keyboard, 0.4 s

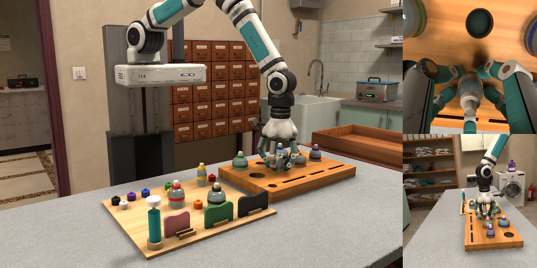R 237 327 974, 0 100 0, 97 0 -25, 42, tips 0 -29 146, 28 -9 146, 17 24 146, -17 24 147, -27 -9 146. Base. Camera 382, 0 23 97, 100 1 0

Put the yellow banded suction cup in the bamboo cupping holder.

> r15 x4 thumb 0 2 0 index -4 2 0 middle -2 -3 0 ring 3 -4 -1 little 3 2 0
